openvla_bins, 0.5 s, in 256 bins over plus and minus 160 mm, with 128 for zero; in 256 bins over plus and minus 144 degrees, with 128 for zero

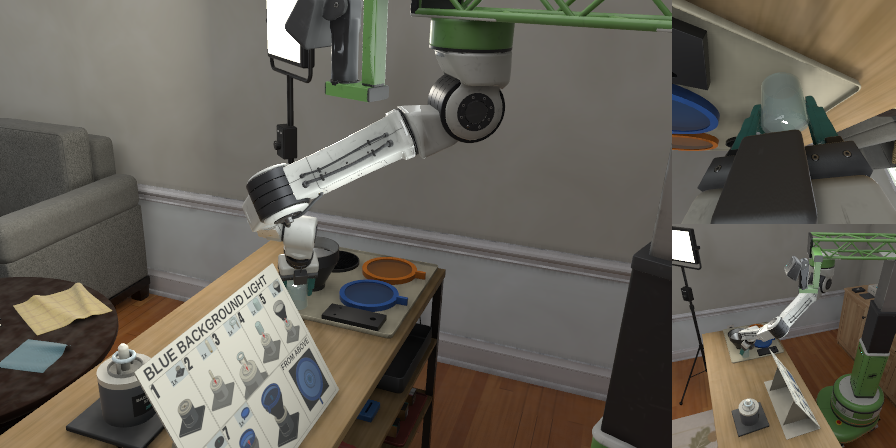R -104 172 1668, -10 69 72, -97 7 -21, 59. Base. Camera 1608, 1 -93 -36

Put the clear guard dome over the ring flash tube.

129 121 126 128 128 128 131 128 128 128
